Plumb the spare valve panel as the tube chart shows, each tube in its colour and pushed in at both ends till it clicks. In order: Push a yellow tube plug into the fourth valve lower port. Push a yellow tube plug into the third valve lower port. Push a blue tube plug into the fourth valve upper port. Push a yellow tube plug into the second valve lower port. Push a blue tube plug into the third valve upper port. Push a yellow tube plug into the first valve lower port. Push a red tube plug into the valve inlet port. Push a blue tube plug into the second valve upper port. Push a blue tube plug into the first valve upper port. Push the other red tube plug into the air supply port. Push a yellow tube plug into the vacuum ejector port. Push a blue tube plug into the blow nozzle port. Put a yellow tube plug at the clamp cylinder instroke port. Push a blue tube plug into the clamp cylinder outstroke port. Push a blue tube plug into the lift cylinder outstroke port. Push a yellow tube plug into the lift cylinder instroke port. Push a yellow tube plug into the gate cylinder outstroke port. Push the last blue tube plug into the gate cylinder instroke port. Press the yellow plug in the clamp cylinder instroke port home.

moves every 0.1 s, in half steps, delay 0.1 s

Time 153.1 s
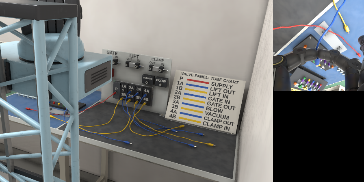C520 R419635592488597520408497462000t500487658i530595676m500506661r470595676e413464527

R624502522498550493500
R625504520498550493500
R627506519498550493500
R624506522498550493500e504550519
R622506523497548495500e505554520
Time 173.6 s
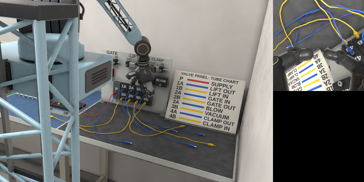C520 R523625577516597517462491592020t500477657i530625656m500520660r470625657e438471536

R610528436501530496500
R611528434500528498500
R611528434500528498500
R613528435500528498500
R610528436500530498500
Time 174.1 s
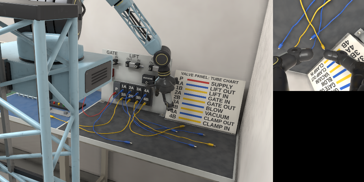C520 R551632560521597512486491599020t500477657i530625656m500520660r470625657e457479539

R610528436500530498500
R610530436501528496500
R610530436501528496500
R611530434501530496500
R601540438500530498500
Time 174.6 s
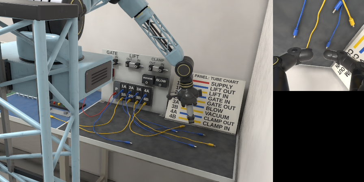C520 R579640544525597506512490599020t500477657i530625656m500520660r470625657e478491538

R589558448499532498500
R565566462499528498500
R533562481501520496500
R510542494501512496500
R500520500
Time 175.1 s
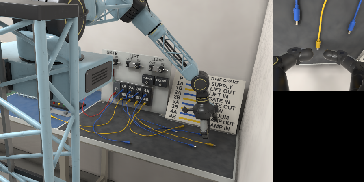C520 R596654534527596500535491593020t500477657i530625656m500520660r470625657e492508536

hold
hold
hold
R503522505t500503501m500497500
R506544510500502500500t500503499i500498502m500495498r500498502
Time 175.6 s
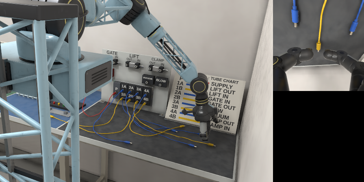C520 R596655534528596499536490593019t500477657i530625656m500520660r470625657e492511536

R506558508t500501500i500500501m500499500r500500501
R507550506t500501499m500498499
R501538502502502500500t500505498i500495504m500492497r500497503
R500524502t500499500i500499500m500500501r500500499
R500512502t500500501i500504496
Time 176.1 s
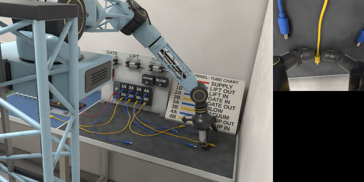C520 R597667535528596498538491592009t500481656i530620661m500513658r470623659e494521535

Rt500498503i500503497
Ri500503497r500502499
Rt500497504i500503497m500501500
Rt500499503i500507494m500498500
R500506502t500503502m500495500
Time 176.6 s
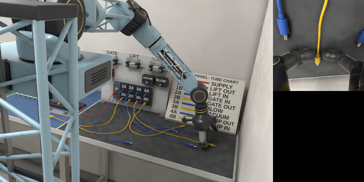C520 R597667535528596499538491592012t500482656i530617663m500517660r470625656e495522535

R500504502
R501504502500500498500m500495500
R501504504t500503502m500495500
Rm500495500
Rt500503501m500495500
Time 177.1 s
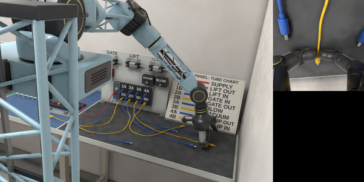C520 R597667535528596498538491592001t500485657i530623658m500510660r470624657e494522535

Rt500503501m500495500
R501504504t500499501m500499499
R501498504t500505498i500499500m500490494r500498501
R501488502t500511494i500496503m500482487r500495504
R501474502t500515491i500493506m500477483r500492507
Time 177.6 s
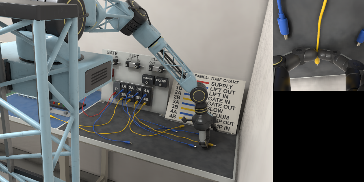C520 R597667535528596499538490592000t500486657i530621660m500507660r470622660e494522535

R500460500t500512493i500493506m500481487r500492506
R498450500t500508495i500493505m500486491r500492506
R499446498t500506496i500494504m500488493
R500462500t500507496i500495503m500487492r500495503
Ri500495503m500488493r500498501
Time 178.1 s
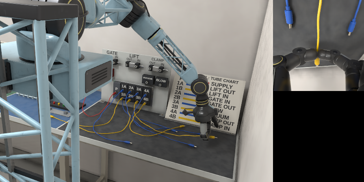C520 R597656535528596499537490592000t500486657i530609669m500507660r470609669e492514536

Ri500495503
R502500500i500495503r500496502
hold
Rr500495503
Ri500498501r500495502
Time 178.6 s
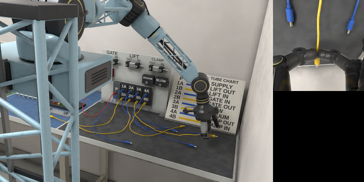C520 R597655535528596499538490592000t500486658i530602673m500507660r470603673e492513536

R490496506500494500500r500496502
R471488516502484500500r500497501
R445474532501472502500i500499500r500496502
R421464547501460502500t500508495m500486491
R404456557503450505500t500510494i500498500m500483489r500497501
R395454561503444505500t500511494i500497501m500481488
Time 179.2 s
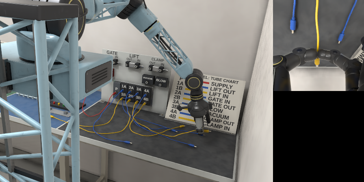C520 R588651542527596505520489597000t500486658i530600674m500507660r470597676e487503537

R392452562503442505500t500513493i500496502m500479486r500499500e444430503
R390452564501444506500t500514491i500496502m500477484
R390452564501444506500t500515490m500476482
R392452564501442506500
R392452562500442508500
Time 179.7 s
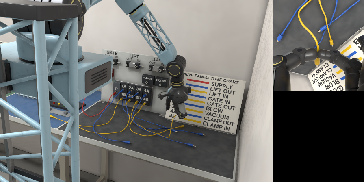C520 R560639558517597518472487595000t500487658i530595676m500506661r470595676e473485538

R392452564500442508500
R392452564498444508500e442458494
R392452564499444506500
R392452564499442506500
R394452565497442505500
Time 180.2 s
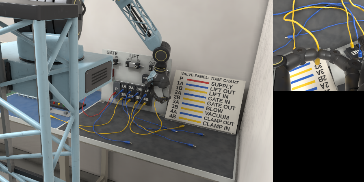C520 R532626574502597523430485570000t500487658i530595676m500506661r470595676e458472536

R411460569497448505500
R436474575497460505500
R469492575497474503500
R498504565500488502500
R510508544501496502500t500514491m500478484r500499500
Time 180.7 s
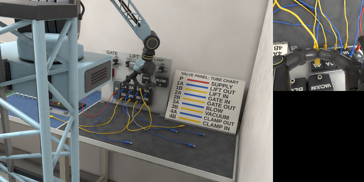C520 R513618592490598518409484537000t500487658i530595676m500506661r470595676e449470536

R507504520t500512492i500499500m500480486
Rt500512493m500481487r500499501
Rt500509495i500497501m500486491r500498501
Rt500507496i500499500m500488493r500499501
hold
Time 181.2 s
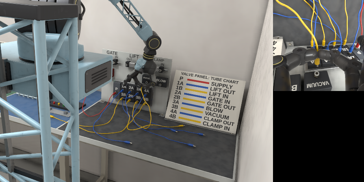C520 R514620598489598519408483535000t500486658i530593677m500507661r470594677e451474537

Ri500502500r500501500
R500498500t500508496m500487492
R503494511i500501500r500501499
R509492523500502500500
R512492528500504500500
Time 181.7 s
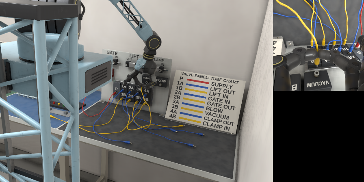C520 R514619598489598519408482535000t500486658i530594677m500507661r470594677e451474537

R509496523
R504500517
R503504513
R503502511
R504500507
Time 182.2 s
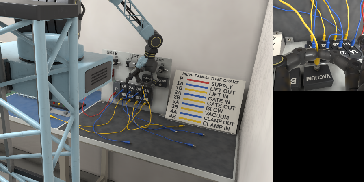C520 R516618604489598519409482537000t500486658i530594677m500507661r470594676e452477538

R503498505
R503498505t500509495m500486491
Rt500510494i500501499m500484489
Rt500512493m500481487
Rt500513492m500479486
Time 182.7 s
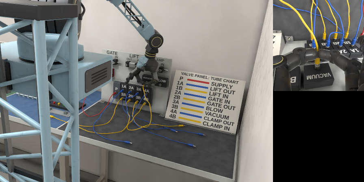C520 R517618605489598519409482537000t500486658i530594677m500507661r470594676e452478538

Rt500514491m500477484
R501500504500500498500t500516490m500475482
R502500509507500496500
R504500515514502495500
R506498518511502497500
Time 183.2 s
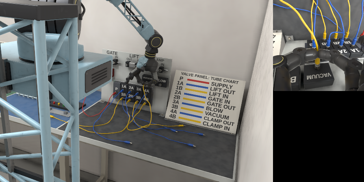C520 R517619605490597520408483537000t500487658i530595676m500506661r470594676e452478538

R507498520507502498500
R507498520
Rm500475481
R501498502
R498498493
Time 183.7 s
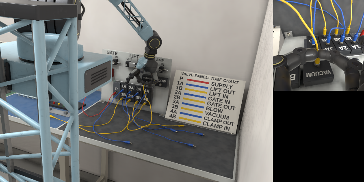C520 R517619607492596526409483537000t500487658i530595676m500507661r470594676e452477538

R496498491
Rt500515490i500499501m500476482
hold
Rt500516489m500475481
hold
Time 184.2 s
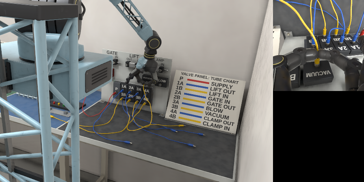C520 R517619607492596526409483537000t500487658i530594677m500506661r470594676e452476538

Rt500511492i500507496m500482486r500507497
Rt500500497i500517491m500498495r500517491
Rt500492499i500522486m500512498r500522487
Rt500490500i500520487m500514499
R500498498t500491501i500515489m500514501r500514489
Rt500495501i500509493m500506501r500510492
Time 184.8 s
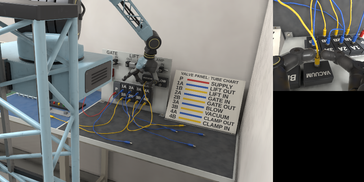C520 R517619606492596526409483537014t500480658i530619662m500517659r470616664e452475538

Rt500498500
Rm500499500
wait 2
Rt500501500
R500498498
R495486488500502500500
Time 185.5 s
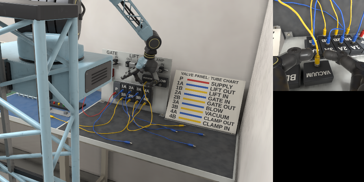C520 R517619606492596526409483537020t500477658i530624657m500520660r470625657e452475538

R490470475500508502500
R483446459501524504500
R485430445503540505500
R499412446506552508500
R514400452506560508500
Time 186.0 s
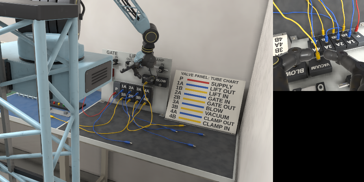C520 R514607597495596529418479554019t500478658i530624657m500520660r470625657e447464533

R534394461508562508500
R541396467509562506500
R550414465509562506500
R552438463509564504500
R564472458510564502500
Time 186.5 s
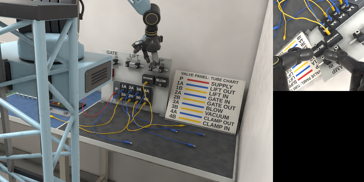C520 R523582588508593537460469586019t500478658i530624657m500520660r470625657e441444522

R569498455510562500500
R574528450508562500500e504524517
R577548447509562498500e508540527
R577568447511562497500e514556536
R574578448511562497500e517566541
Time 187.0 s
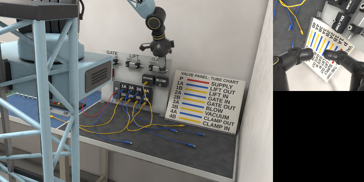C520 R542586575528589535511461591019t500478658i530624657m500520660r470625657e442445523

R565586454510564494500e510576544
R552594463508564492500e508582543
R530598477506558493500e516574537
R515596489503552495500e537554525
R507588498501544496500
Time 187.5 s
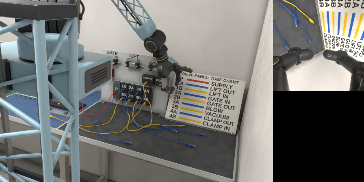C520 R556609566547586521554453570019t500478658i530624657m500520660r470625657e447462533

R502566499498532500500
R500540502497520503500
R501524502497514503500
R500524502497512505500
R500526502497512505500
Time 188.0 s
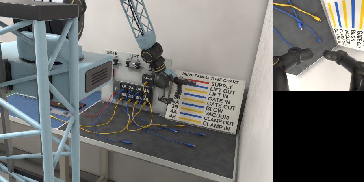C520 R556622565550586508569454556019t500478658i530624657m500520660r470625657e470463531

R500526500497514505500e567508486
R500528500497514505500e553516492
R500534500494518509500e557524493
R502550500490524514500e581540489
R502566499489532520500e596558486
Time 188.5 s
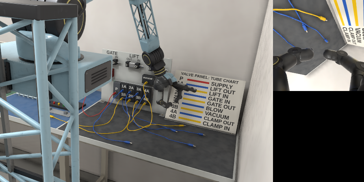C520 R556630565546589497579460547019t500478658i530624657m500520660r470625657e486465528

R504574501489538526500e595576488
R501584504488542532500e596596486
R501586504490542533500
R503570503493534527500
R505544503498522518500
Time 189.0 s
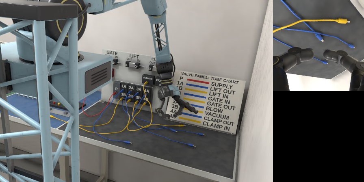C520 R556650565520595476597485519019t500478658i530624657m500520660r470625657e509486525

R501520502500510508500
hold
hold
hold
hold
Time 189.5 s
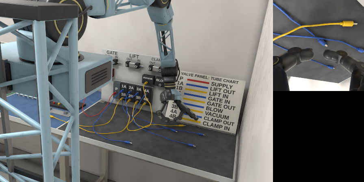C520 R556655566513596474599490513019t500478658i530624657m500520660r470625657e516495522

R515512489500498500500t500498500m500501500
R532526477500496500500t500495500m500505500
R547540466500494500500t500492500m500508500
R547544466502494500500t500492500m500508500
R535544476
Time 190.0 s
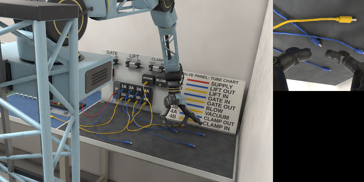C520 R563660561513596475598491516030t500472658i530624657m500526660r470625657e520498521

R515540489500498498500m500503500
R494526507500498498500
R480512516
R473500524
R472500524t500499501
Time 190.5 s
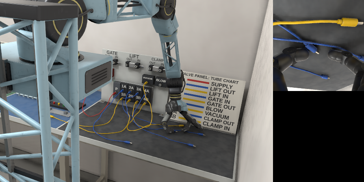C520 R564667561514596475598490517038t500469657i530624657m500530660r470625657e521505520

R472500524e487504509
R472502522
R477504517t500499501
R485508513
Rt500498501
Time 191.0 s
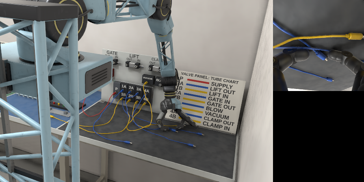C520 R557667566514596476598490517037t500469657i530624657m500530660r470625657e518506523

R496506501t500497502
R498506500
Rt500496503
hold
R493502502502502500500t500495503
R490500508
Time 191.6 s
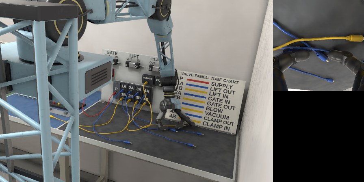C520 R557667566514596476598491517037t500470657i530624657m500530660r470625657e517507523

R485500511506506499500t500495503
R482502514508508500500
R482502514508508500500
R485502513508506500500
R490502508
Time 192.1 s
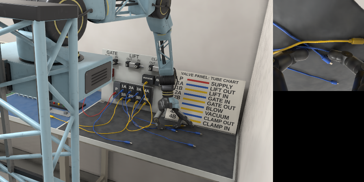C520 R554667569512597480599491513039t500467658i530624657m500530660r470625657e517505523

hold
R498504500t500498501
hold
R499502498
R501496496t500498500
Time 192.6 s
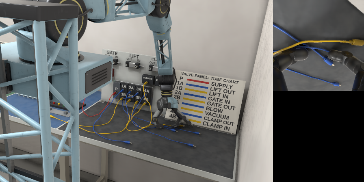C520 R552667571512598482599490511040t500467659i530624657m500530660r470625657e516504524

R505490495498500500500
R513490489494496499500t500500499
R521494482490492498500t500502499
R521504482490492500500
R518508486492494500500
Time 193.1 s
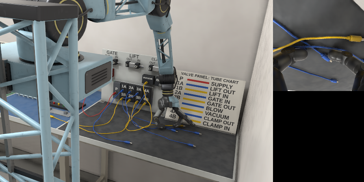C520 R555665568513597479599490514041t500466658i530624657m500530660r470625657e517503523

R511514490494496499500
R505512497t500501500
R498510500
hold
hold
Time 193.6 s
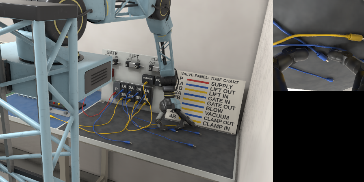C520 R557667566514596476598490518039t500468657i530624657m500530660r470625657e517506524

hold
R502504500t500502501m500497500
Rt500504501m500495500
R502502500m500495500
Rt500504501m500495500
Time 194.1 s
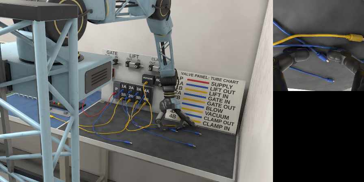C520 R557667566513596476598491518034t500470657i530624657m500527660r470625657e517506523

Rt500503501m500495500
Rt500503501m500495500
R502504499t500503500m500495500
Rt500504500m500495500
Rt500504500m500495500
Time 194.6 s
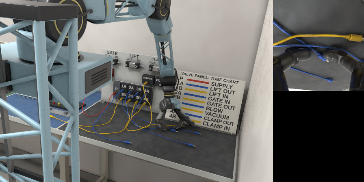C520 R557667566514596476598491518023t500473658i530624657m500519660r470625657e517506524

Rt500504500m500495500
Rt500504500m500495500
Rt500504500m500495500
Rt500504501m500495500
Rt500504501m500495500
